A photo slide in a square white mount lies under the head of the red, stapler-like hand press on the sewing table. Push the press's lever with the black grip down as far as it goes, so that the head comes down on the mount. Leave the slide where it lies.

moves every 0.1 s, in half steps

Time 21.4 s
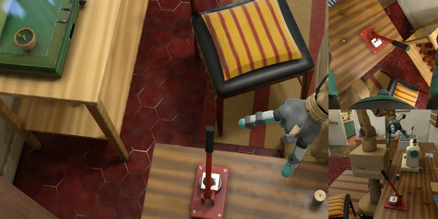C565 R528783354434573481469497595133t500420620i570540620m430540620e625703444

R498502504
R470496505502500498500t500504500i497498500m503498500
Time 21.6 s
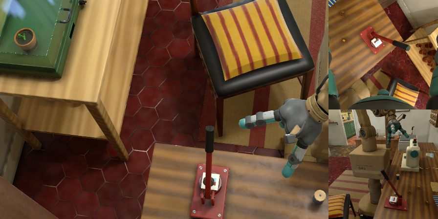C565 R528783353434573481469497595133t500420620i570540620m430540620e625703444

R431486514506502494500t500507500i494496500m506496500
R403482519510504492500t500510500i491495500m509495500
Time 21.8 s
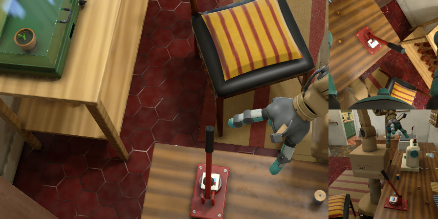C565 R520781355436575484470495595130t500425620i565538620m435538620e624702440

R397480518510504490500t500511499i491495499m509495499
R397480518510504490500t500511499i491495499m509495499
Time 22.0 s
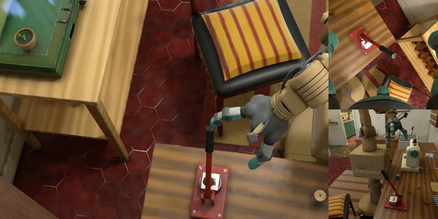C565 R512780356437577487471493595120t500430620i561535620m439535620e620700433

R397480518510504492500t500511499i491495499m509495499
R397480516512504492500t500511500i491495500m509495500
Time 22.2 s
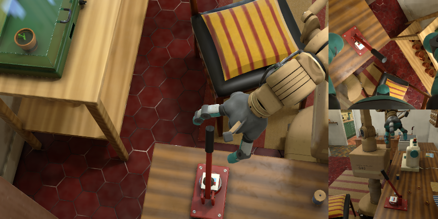C565 R498777358440580491472489595105t500438619i554531619m445531619e614699427

R397480516512504492500t500511500i490494500m510494500
R423486513508504494500t500512500i489494500m511494500
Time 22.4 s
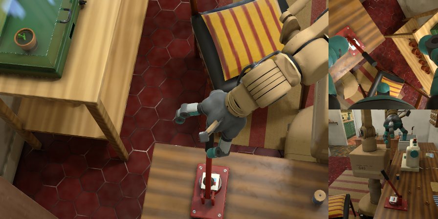C565 R491775359442581495473486595096t500443619i551529620m449529620e607698422

R464496509t500512500i490494500m510494500
Rt500512500i490494500m510494500
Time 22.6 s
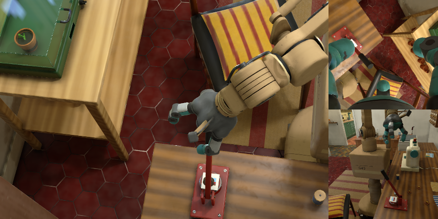C565 R486774359443582497474485595079t500451619i544525620m456525620e603698420

Rt500512500i490494500m510494500
Rt500512500i490494500m510494500
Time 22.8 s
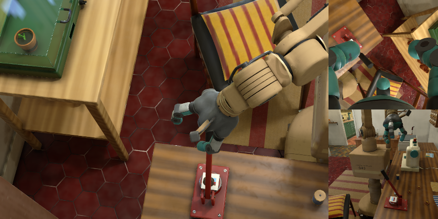C565 R486774359443582497474485595066t500458619i539522620m462522620e603698420

Rt500512500i489494500m511494500
R496502504t500512500i489494500m511494500
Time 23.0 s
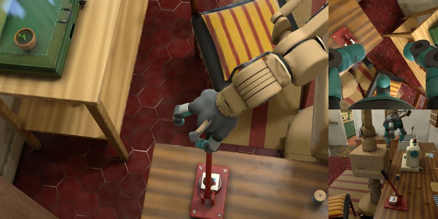C565 R486774359443582497474485595054t500465620i533519620m467519620e603698420

R494504506t500512500i489494500m511494500
Rt500512500i489494500m511494500
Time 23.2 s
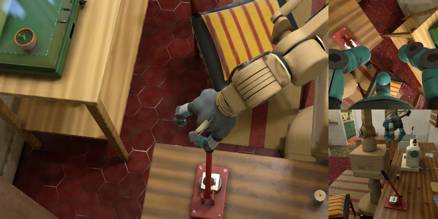C565 R486774359443582497474485595040t500472620i527516620m473516620e603698419

R496504506t500512500i489494500m511494500
Rt500512500i488493502m512493502
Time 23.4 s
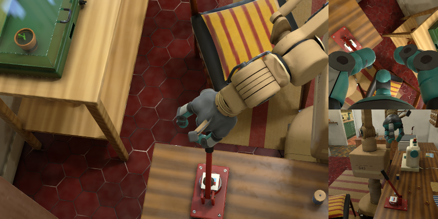C565 R486774359443582497474485595028t500479620i522513621m478513621e603698419

Rt500507500i488493500m512493500
Rt500506499i492496500m508496500
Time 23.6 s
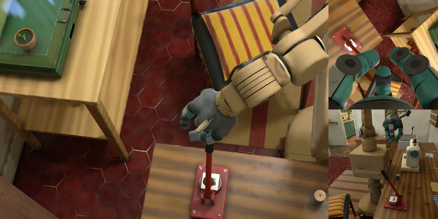C565 R486774360443582497474485595016t500483620i517510623m483510623e603698420

Ri493496498m507496498
R496506504t500503500
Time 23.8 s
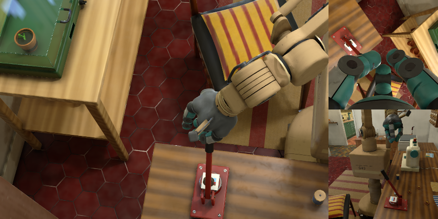C565 R486775360443582497474485595010t500486619i514508622m486508622e603698420

R496514504e492512494
R496526504e492526494
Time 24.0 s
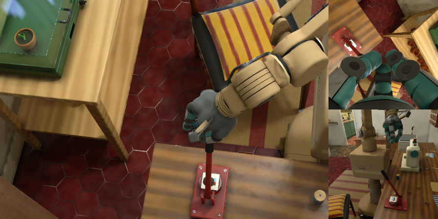C565 R486776360443582497474485595008t500486620i513507622m487507622e603699419

R498536504e494538494
R498546504e492542494
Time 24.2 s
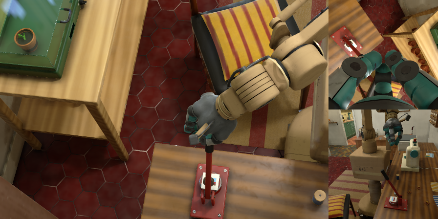C565 R486779360443582497474485595006t500487620i512507621m488507621e603703419

R498554504i503502501m497502501e488544492
R496554502t500504497i497498498m503498498e490544492
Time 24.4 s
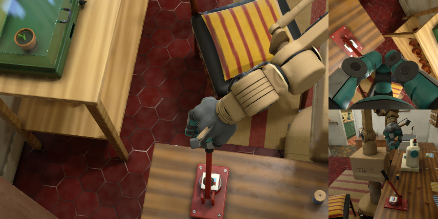C565 R486785360443582497474485595006t500487620i512507621m488507621e603708419

R498550502t500509493i489494492m511494492e490544492
R498546504t500499500i501501501m499501501e492544494
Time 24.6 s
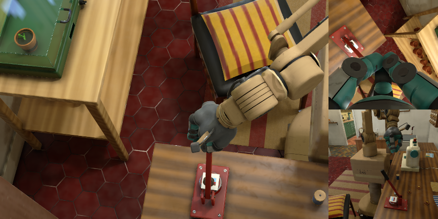C565 R486790359443582497474485595000t500489618i509505619m491505619e602712419

R498546506t500499501i499500500m501500500e492544494
R496546504t500497502i503501502m497501502e492544494
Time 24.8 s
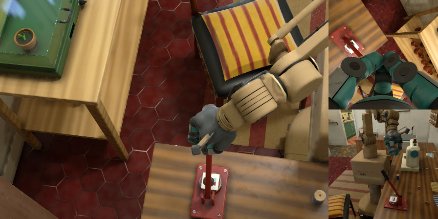C565 R486796360443582497474485595002t500488619i510506620m490506620e602717419

R498544504e492544494
R498544504e494544494
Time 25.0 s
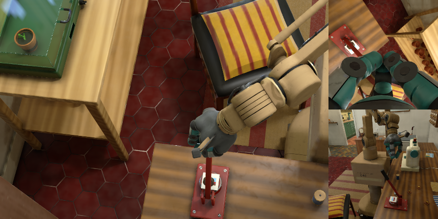C565 R486800360443582497474485595004t500487620i510506620m490506620e602721419

R498544504e492544494
R496544502e492544494
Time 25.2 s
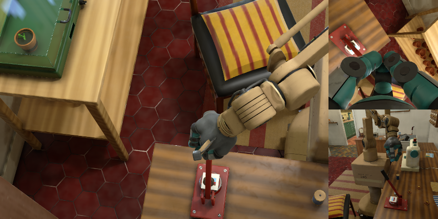C565 R486804360443582497474485595004t500487620i510506620m490506620e603726419

R498548502e492544494
R498546504e492544494
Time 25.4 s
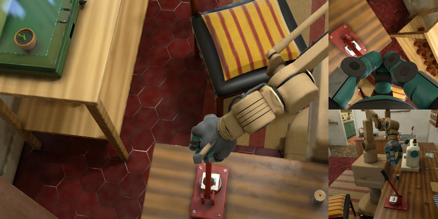C565 R486808359443582497474485595004t500487620i510506620m490506620e602731419

R498544504e494544494
R498544504e494544494
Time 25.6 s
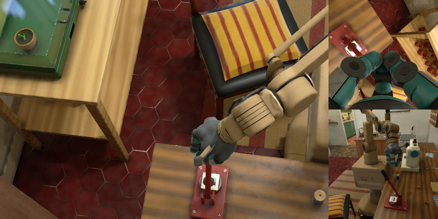C565 R486814359443582497474485595004t500487620i510506620m490506620e602735419

R498546504e492544494
R498542504e494544494
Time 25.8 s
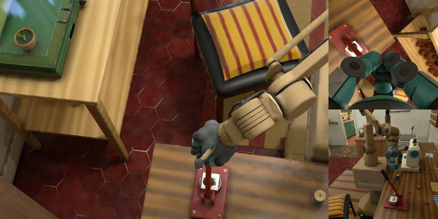C565 R486817360443582497474485595004t500487620i510506620m490506620e602740419

R496536504e496544496
R498526504e496534496
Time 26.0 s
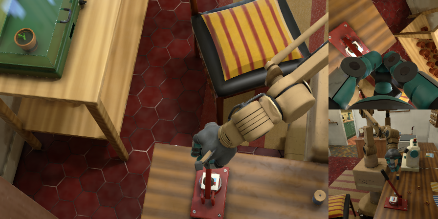C565 R486822360443582497474485595004t500487620i510506620m490506620e603745419

R498514504
hold
